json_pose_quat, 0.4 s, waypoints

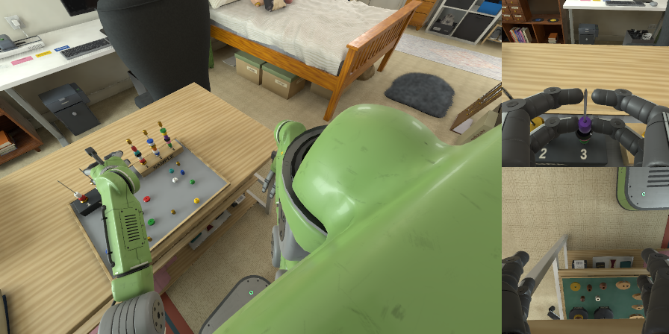R 286 -450 -5, 0 0 -100, 1 100 0, 126, tips 18 -74 147, 18 74 147, -18 74 147, -18 -74 147. L 729 -30 116, 89 -1 -46, -1 -100 0, 7, tips 18 13 129, 18 -10 129, -18 -13 130, -18 13 130. Base. Camera 82 -56 668, 40 -44 -81, -74 -68 0
{"right": {"position": [0.286, -0.450, -0.005], "rotation": [0.001, -0.004, -1.000, -0.001], "gripper": 0.126, "thumb": [0.018, -0.074, 0.147], "index": [0.018, 0.074, 0.147], "middle": [-0.018, 0.074, 0.147], "ring": [-0.018, -0.074, 0.147]}, "left": {"position": [0.729, -0.030, 0.116], "rotation": [0.001, 0.854, -0.007, 0.520], "gripper": 0.007, "thumb": [0.018, 0.013, 0.129], "index": [0.018, -0.010, 0.129], "middle": [-0.018, -0.013, 0.130], "ring": [-0.018, 0.013, 0.130]}, "base": [0.000, 0.000, 0.000]}

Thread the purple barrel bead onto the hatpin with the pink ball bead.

{"right": {"rotation": [0.000, 0.000, -1.000, 0.000]}, "left": {"position": [0.682, -0.028, 0.114], "gripper": 0.035, "thumb": [0.018, 0.026, 0.132], "index": [0.018, -0.026, 0.131], "middle": [-0.018, -0.025, 0.131], "ring": [-0.018, 0.026, 0.131]}}
